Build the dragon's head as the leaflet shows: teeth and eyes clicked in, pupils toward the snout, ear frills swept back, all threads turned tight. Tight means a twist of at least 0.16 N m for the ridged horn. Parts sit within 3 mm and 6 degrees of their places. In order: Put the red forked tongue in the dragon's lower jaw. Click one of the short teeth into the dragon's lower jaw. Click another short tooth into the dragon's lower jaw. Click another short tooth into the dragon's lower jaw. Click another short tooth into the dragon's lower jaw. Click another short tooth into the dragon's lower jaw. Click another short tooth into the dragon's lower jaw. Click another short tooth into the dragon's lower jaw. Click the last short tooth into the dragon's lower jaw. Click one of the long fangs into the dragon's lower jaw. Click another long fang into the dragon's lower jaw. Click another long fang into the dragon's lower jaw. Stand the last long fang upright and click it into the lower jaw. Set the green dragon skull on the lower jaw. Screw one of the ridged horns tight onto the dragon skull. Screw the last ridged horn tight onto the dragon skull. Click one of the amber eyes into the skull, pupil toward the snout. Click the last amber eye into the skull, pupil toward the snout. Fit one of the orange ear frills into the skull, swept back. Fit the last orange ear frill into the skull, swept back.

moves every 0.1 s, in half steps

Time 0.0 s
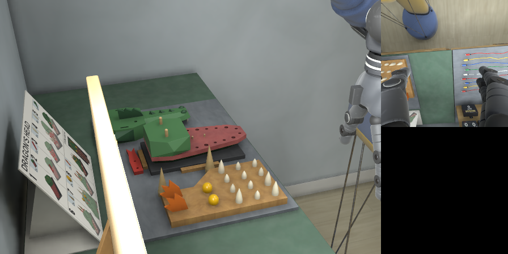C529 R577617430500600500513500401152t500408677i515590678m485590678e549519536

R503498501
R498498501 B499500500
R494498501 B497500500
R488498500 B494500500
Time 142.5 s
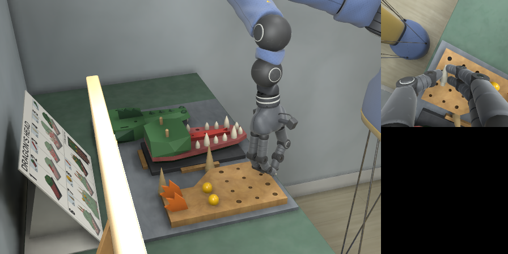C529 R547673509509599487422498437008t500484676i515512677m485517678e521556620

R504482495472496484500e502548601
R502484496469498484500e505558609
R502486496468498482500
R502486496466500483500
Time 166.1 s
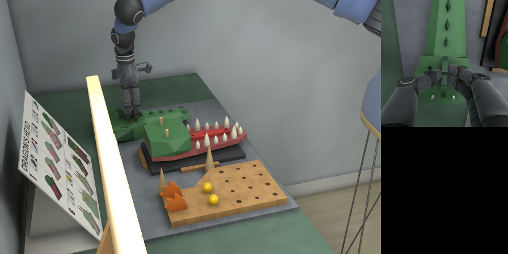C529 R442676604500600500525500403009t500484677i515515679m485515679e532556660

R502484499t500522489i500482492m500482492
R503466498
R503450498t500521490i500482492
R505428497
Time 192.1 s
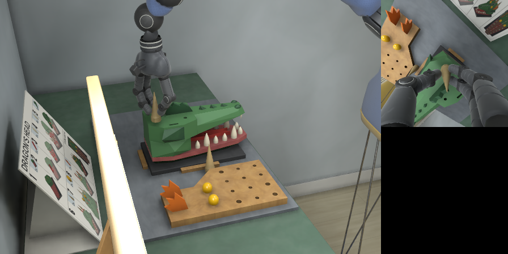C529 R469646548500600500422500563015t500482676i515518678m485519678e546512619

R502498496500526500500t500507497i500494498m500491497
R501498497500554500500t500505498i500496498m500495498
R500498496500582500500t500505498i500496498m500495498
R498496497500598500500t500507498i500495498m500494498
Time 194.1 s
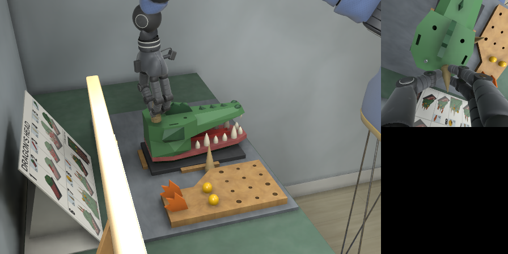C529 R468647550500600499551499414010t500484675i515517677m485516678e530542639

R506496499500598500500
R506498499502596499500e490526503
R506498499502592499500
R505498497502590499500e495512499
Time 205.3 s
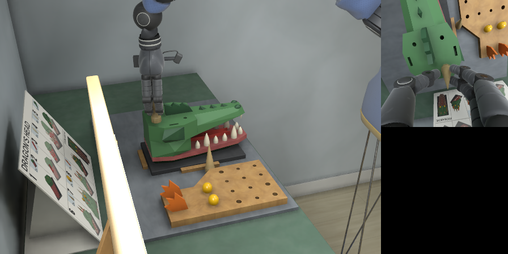C529 R468645550500600500508500400019t500479676i515520678m485520678e537527632

R499496498498398501500e513472476
R499498498500398500500
R500496496501396502500
R500496496501396502500e514472468
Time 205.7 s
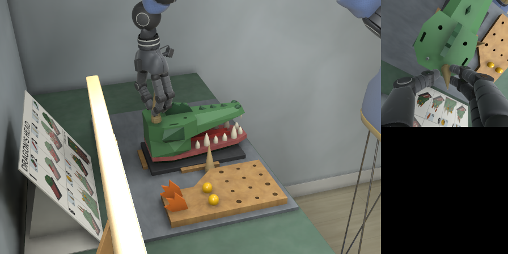C529 R468645550500600500575500433019t500478676i515520678m485520678e541520627

R500496496500394500500
R501496495498392501500e516470465
R501498495498392501500
R502498496498392501500
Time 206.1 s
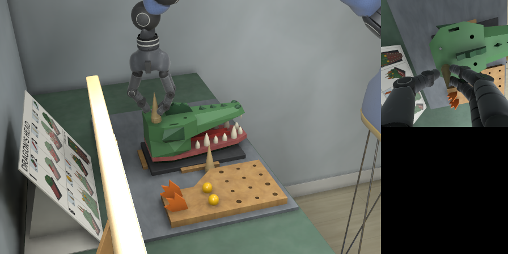C529 R467645549500600500600500506019t500478676i515520678m485520678e545513620

R504498495500394500500e518474459
R504496495500396500500e515478463
R503494493499398503500e506492483
R505500497498406501500e493508504
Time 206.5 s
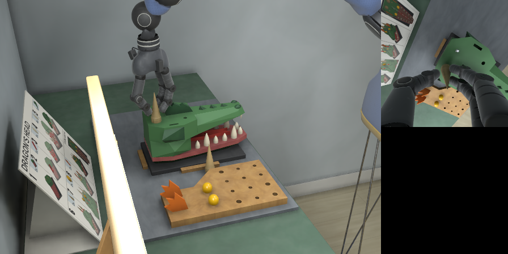C529 R468645548500600500568500574019t500478676i515520678m485520678e549508613

R505504497500418500500e481524519
R503506498500438500500e474532523
R503504498500468500500
hold
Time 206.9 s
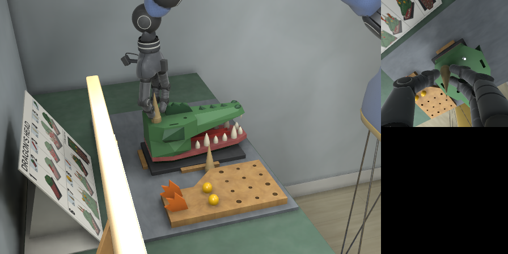C529 R468647548500600500537500593019t500478676i515520678m485520678e546511617

hold
hold
R502498499
hold
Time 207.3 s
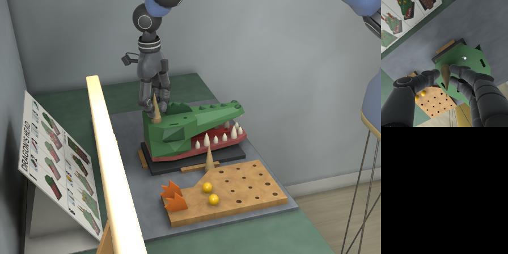C529 R468647548500600500537500593019t500478676i515520678m485520678e546511617

hold
R502498499
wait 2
R502496496t500502500i500497500m500496500e490512506
Rt500505500i500494500m500494500e487516510
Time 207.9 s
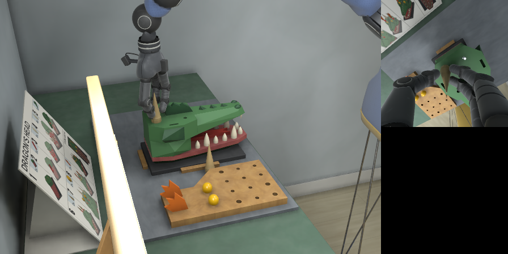C529 R468647548500600500537500593019t500479676i515520678m485520679e546511617

R501496497
Rt500505500i500494500m500499499
Rt500501499i500498499m500497498
R502498496500504500500t500509496i500493497m500490496e491514505
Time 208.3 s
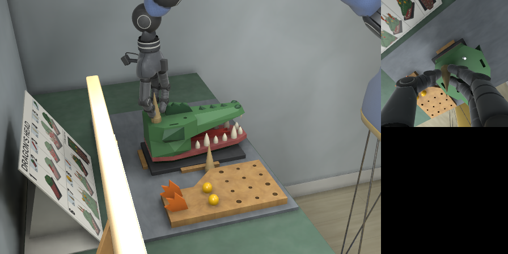C529 R468647548500600500537500593013t500482677i515516679m485519679e545512618

R501498497500526500500t500516493i500486494m500483494e474540530
R499498498500554500500t500521490i500482492m500479492e458566551
R500496500500580500500i500482492m500479492
R500496500501596502500t500520490
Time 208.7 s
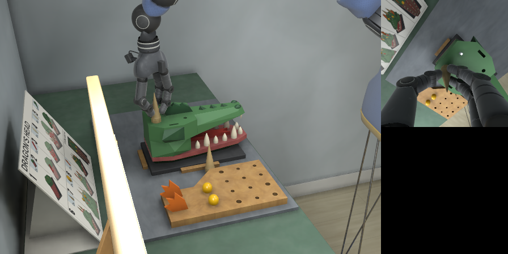C529 R468647548500600499567500574009t500484676i515515678m485517678e539522626

R500496500501604502500
R500496500500606500500
R500496500500604500500
R500496500500604500500e480536514
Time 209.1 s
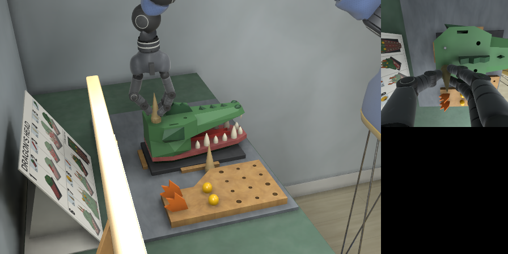C529 R468647549500600499600500508009t500484676i515515678m485517678e535530632

R501496502500604500500
R503496501501604502500
R503496501501604502500e486532511
R503496501500600500500
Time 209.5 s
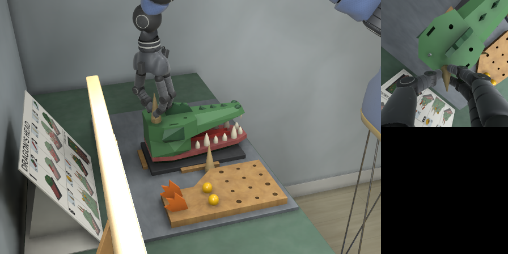C529 R468647550500600500578500438009t500484676i515515678m485517678e533536636

R503496501500590500500e490520506
R503496501500574500500e499496494
R502496499501560502500
R502496499501554502500e498504497
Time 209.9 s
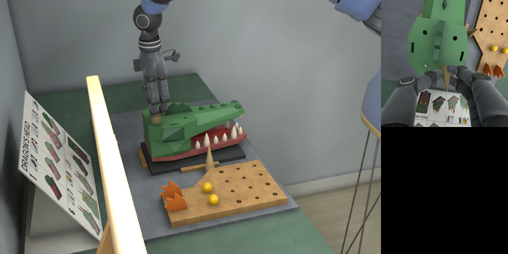C529 R468647550500600499533499406009t500484676i515515678m485516678e532537637

R502496499502552499500e502494492
R502496499502552499500e504486488
R502496499501554502500
R502496499501554502500
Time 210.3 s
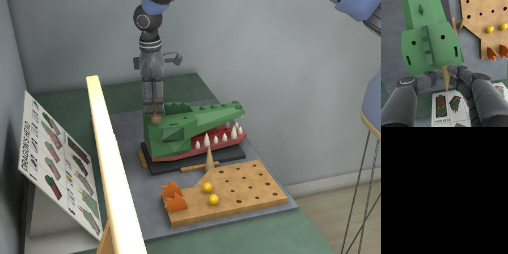C529 R469647550500600500496500400009t500484676i515514678m485516678e533535636

R502498499500500500500
hold
hold
hold
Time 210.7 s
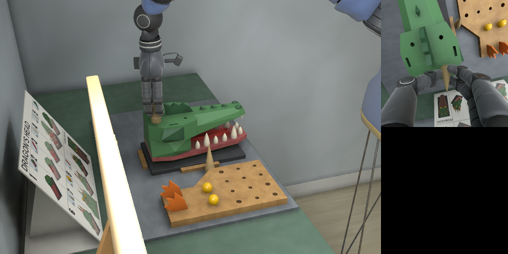C529 R469647550500600499496499400008t500484676i515515678m485516678e533536637

hold
hold
R502498499500506500500
R503498498500510500500
R503498498503510501500
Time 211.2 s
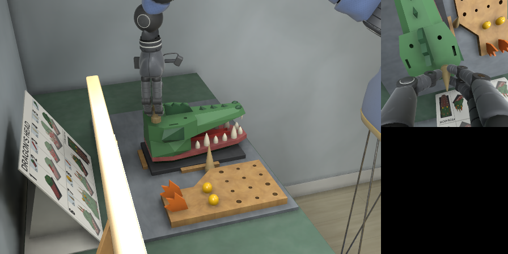C529 R469647550500600499491499400008t500484676i515514678m485516678e533537638

R502498499503510501500
hold
R502498499
hold
hold
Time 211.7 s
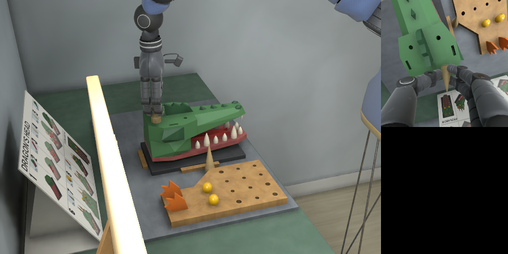C529 R469647550500600499488499401009t500484676i515514678m485516678e532537637

R502498499500506500500e500500496
R502498499500512500500
R503498498501514502500
R502498499503512501500
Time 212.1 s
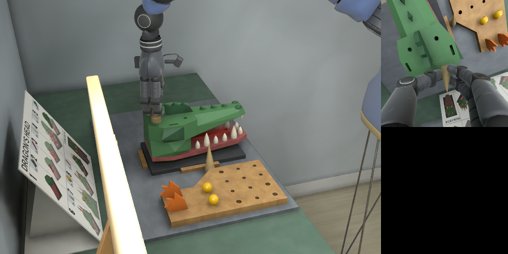C529 R469647550500600499482499402009t500484676i515514678m485516679e533537637

hold
hold
R502482499t500515493i500488495m500485494
R505468497500500500500t500505498i500496498m500495498e513472490
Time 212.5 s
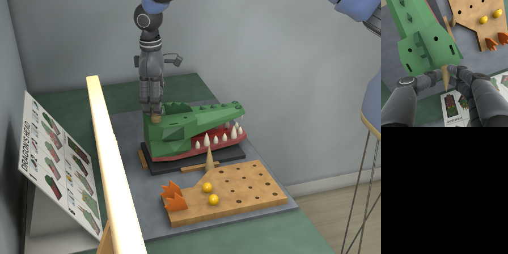C529 R469646550500600500480500402009t500483676i515514678m485516678e533537637

R518460491500482500500t500499500i500501500m500501500e524450486
R533462485501462502500t500499499i500503500m500503500e524450486
R544476480501446502500t500497500i500504500m500506501e518466491
R549492480500438500500t500497499i500505500m500506500e510484497
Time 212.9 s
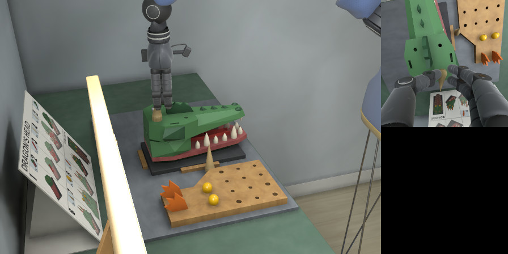C529 R476640548500600500511500401014t500481676i515517678m485518678e538527635

R546500484502434499500t500488500i500513500m500512500e504496502
R542500484500432500500t500487501i500514501m500513500e504494500
R540498485499432498500i500511500m500510500e508486498
R542494484499432498500e510482494
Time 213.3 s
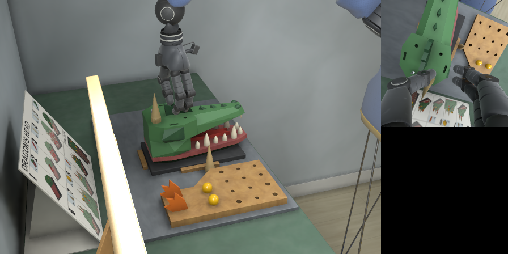C529 R484641545500600500557500418040t500468677i515530678m485531678e540524635

R540496485500434500500e511482491
R537500485500432500500i500501500
R536500486500432500500
R536502486502432499500
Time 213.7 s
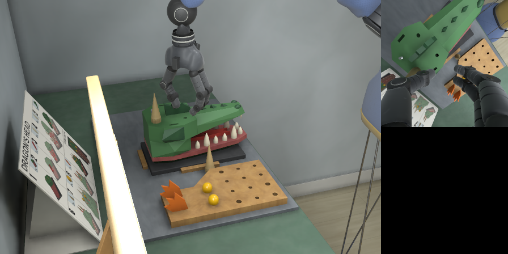C529 R492641542500600500590500456042t500467677i515531678m485532678e543519634

R537504487502434499500e509482488
R536506486499434498500e510482489
R537512487499434498500
R536518486500432500500
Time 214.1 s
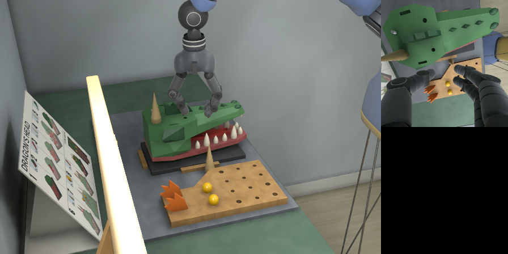C529 R499644539500600501600500503042t500467677i515531678m485532678e545515631

R534524487500432500500
R532528488500432500500e499498487
R529538490499434498500
R524548490499438498500e481524495
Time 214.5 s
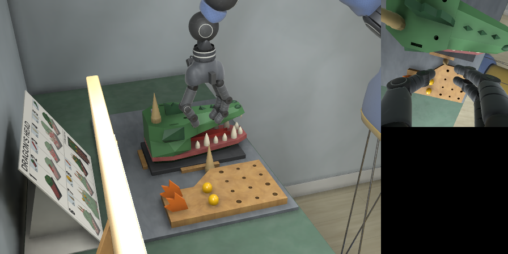C529 R505651537500600501586500551042t500467677i515531678m485532678e545514628

R519560493500456500500
R514564496500476500500
R510552497e465550507
R505536497498498501500e465556519
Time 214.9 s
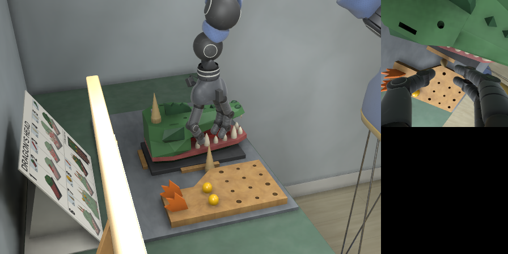C529 R507664536500600501577499564042t500467677i515531678m485532678e539522627

R503518498e477540516
R503504498e490518506
hold
hold
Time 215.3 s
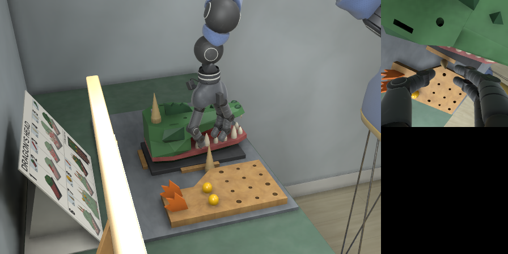C529 R507665536500600500577500564042t500467677i515531678m485532678e537526629

hold
hold
R497514495t500505500i500495500m500494500
R493534492
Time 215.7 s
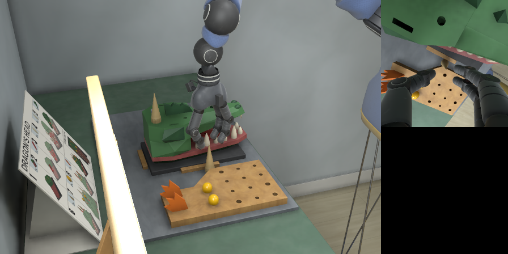C529 R507668536500600500577500564037t500470677i515529678m485529678e536527628

R496552493t500505500
R500558496t500505500i500495500m500494500
R502554499t500505500i500495500m500494500
R502542499t500505500m500494500e483528491
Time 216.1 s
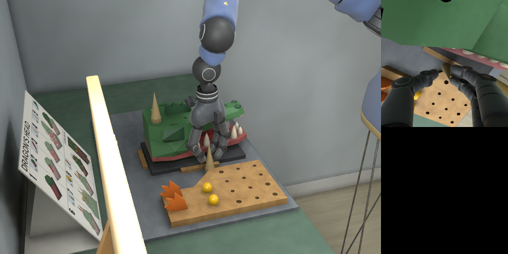C529 R506680536500600500577500564025t500476677i515523678m485522678e531535626

R503528498t500505500i500495500m500494500
R503516498t500505500i500495500m500494500
Rt500505500m500494500
Rt500505500i500501500m500494500
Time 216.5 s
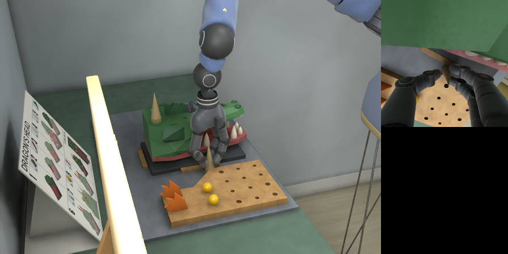C529 R506683536500600500577500564014t500482677i515520678m485516679e529537625

Rt500505500m500494500
Rt500505500m500494500
Rt500505500m500493499
Rt500502499i500498499m500496498
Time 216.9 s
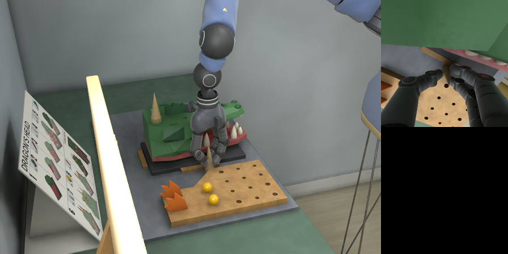C529 R506683536500600500577500564009t500486677i515521678m485513680e529537625

Rt500506497i500495499m500493497
Rt500510495i500492497m500490495
R502494499t500508496i500494498m500492496
R502488499t500508496i500494498m500491496
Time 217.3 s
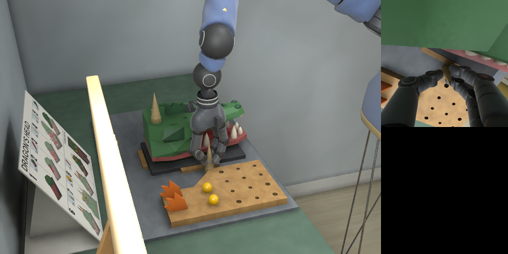C529 R506683536500600500577500564007t500487676i515520678m485512678e530537625

R502468499t500507497m500493497
R503446498
R502420496e527456510
R502402496e534444510
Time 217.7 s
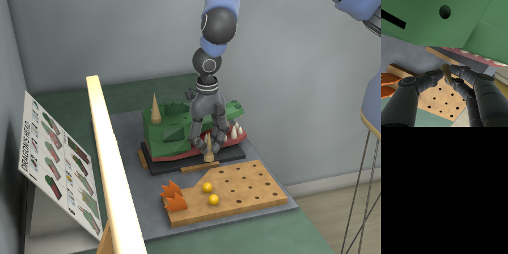C529 R506670535499600500577501564006t500487676i515520678m485512678e533531627

R503392498e538444512
R502390499e539446514
R496390500502496499500t500508497i500493498m500492497e541448510
R489394504502488499500t500509496i500492497e542448508
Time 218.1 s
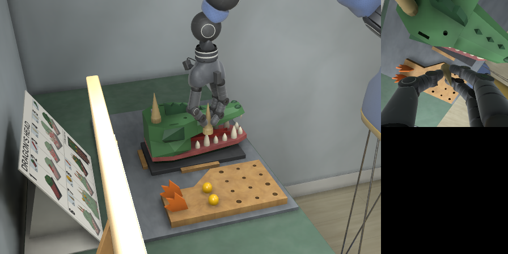C529 R505647536499600500575500566006t500487676i515520678m485512678e542518630

R474406515502478496500t500510496m500491497e538454505
R457418526502468496500t500508497i500493498m500493498
R437438538503460498500t500509496i500492498m500492497
R424456548503452498500t500510496e500500504
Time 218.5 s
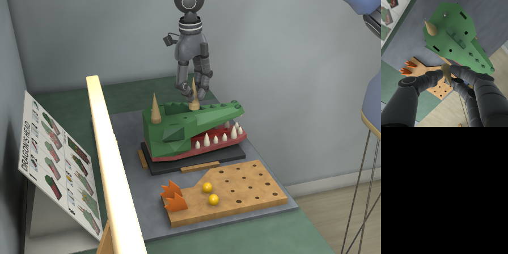C529 R494632543501600502556498583006t500487676i515519678m485511678e550509631

R418474554503448498500e487516505
R413488557504448500500i500491497e475530505
R414496554504452500500e478524494
R419500551504456500500
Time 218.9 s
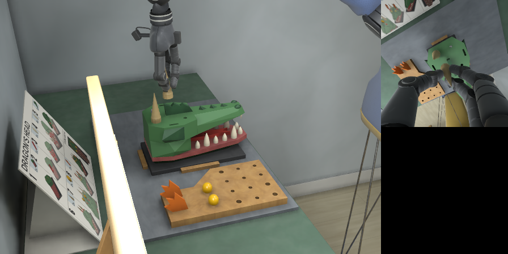C529 R476629555502600504523496597006t500487676i515519678m485511678e547513632

R431504544504466502500e484514484
R444510536504474502500e474534499
R463528524502484503500e469542507
R482544513501492502500
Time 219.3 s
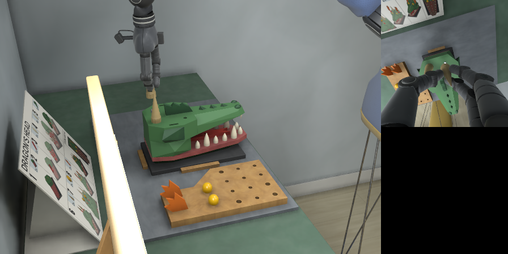C529 R465634562501600505506495600006t500487676i515519678m485511678e543518632

R497542502
R502530496t500506498i500494498m500495498
R505516497
R504504500501500502500
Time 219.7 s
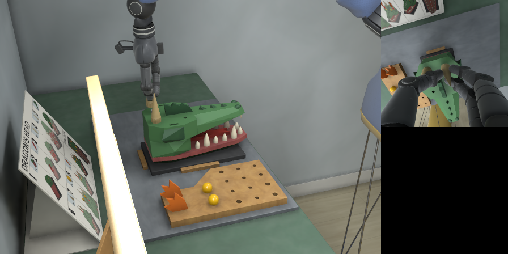C529 R464640562501600506505494600006t500487676i515519678m485511678e540522632

Rt500507497
hold
hold
hold
R502496496
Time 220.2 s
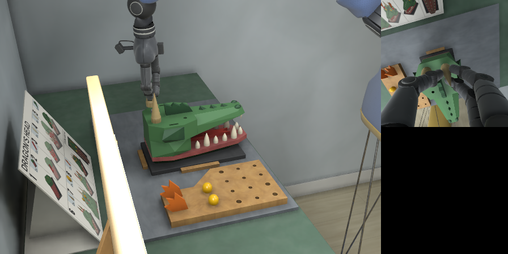C529 R464640562500600506505494600006t500487676i515520678m485511678e541522632

hold
hold
R503496498
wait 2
R503500498
R502504496499500498500
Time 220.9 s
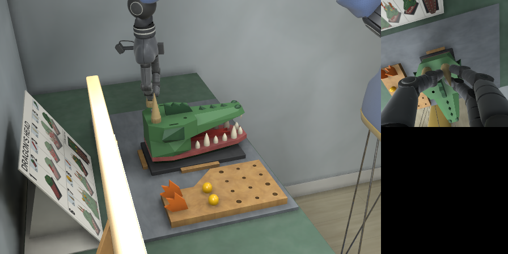C529 R465640562500600506505494600006t500487676i515520678m485511678e540522632

R501506497500500496500
R501506497
R503506498i500493497
R503506498
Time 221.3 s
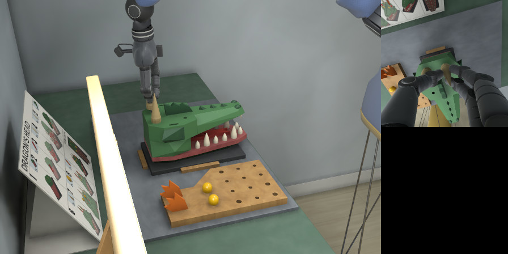C529 R464642562502600506505494600006t500487676i515519678m485511678e539523631

R503506498
R503506498
R503506498
R502504499
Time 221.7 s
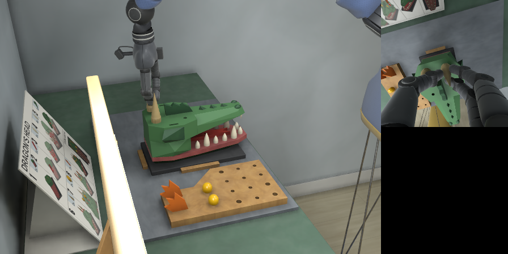C529 R464644562502600506505494600006t500487676i515519677m485511678e539524632

R502502499
hold
hold
Rm500496499
hold
